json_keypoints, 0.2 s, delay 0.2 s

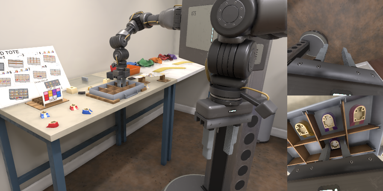R 347 -486 23, 0 0 -100, -82 -57 0, 32. L 349 434 152, 0 0 -100, 100 -1 0, 46. Base. Camera 646 765 425, -32 -89 -33, -94 33 1
{"right": {"points": [347.0, -485.7, 142.9, 368.1, -471.1, 22.8, 325.9, -500.7, 22.9]}, "left": {"points": [349.6, 433.9, 272.0, 382.4, 433.6, 152.0, 316.5, 434.4, 152.0]}, "base": [0.0, 0.0, 0.000]}

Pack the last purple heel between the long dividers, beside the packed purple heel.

{"right": {"points": [347.2, -485.8, 143.0, 374.7, -466.8, 23.1, 320.3, -504.9, 23.0]}, "left": {"points": [349.8, 434.2, 271.9, 382.6, 433.9, 151.8, 316.7, 434.6, 151.9]}, "base": [-0.1, 0.0, 0.000]}
